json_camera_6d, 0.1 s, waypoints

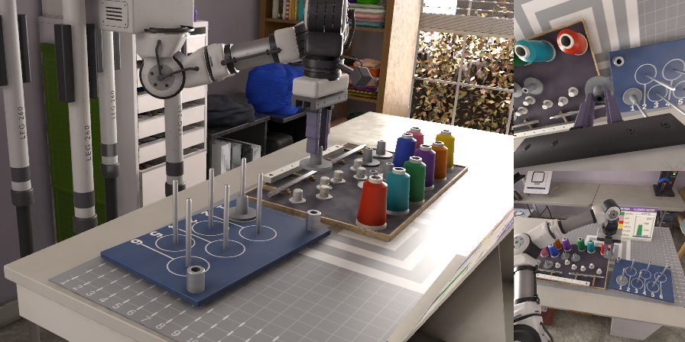R 105 -46 1055, -4 95 32, -59 24 -77, 19. Base. Camera 436, 4 -95 -32
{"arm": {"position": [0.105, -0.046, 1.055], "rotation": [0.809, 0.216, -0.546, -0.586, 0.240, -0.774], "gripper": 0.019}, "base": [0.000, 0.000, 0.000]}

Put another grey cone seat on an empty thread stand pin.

{"arm": {"position": [0.036, -0.054, 0.978], "rotation": [0.805, 0.220, -0.551, -0.592, 0.238, -0.770], "gripper": 0.000}, "base": [0.000, 0.000, 0.000]}
